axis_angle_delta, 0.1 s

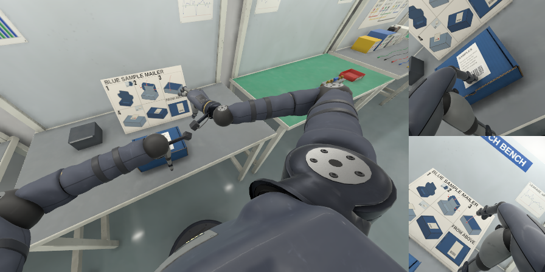R 568 -257 1027, 67 6 -74, 74 7 67, 96, tips 15 -12 123, 24 106 124, 7 106 125, -10 40 66, -21 39 60. L 453 -75 894, -11 2 -99, -99 11 11, 96, tips 15 12 123, 23 -102 125, 6 -106 125, -10 -40 66, -21 -39 60. Base. Camera 113 -43 1421, 52 -35 -78, -56 -83 0

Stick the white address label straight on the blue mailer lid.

right position: 0.0 0.0 0.0; rotation: -0.63 0.00 -0.77 0.2; thumb: 0.0 0.0 0.0; index: 0.0 0.0 0.0; middle: 0.0 0.0 0.0; ring: 0.0 0.0 0.0; little: 0.0 0.0 -0.1
left position: 0.1 0.3 1.4; thumb: 0.0 0.0 0.0; index: 0.0 -0.3 -0.1; middle: 0.0 0.1 0.0; ring: 0.0 -0.1 0.0; little: 0.1 0.1 -0.1
base: 0.0 0.0 0.0
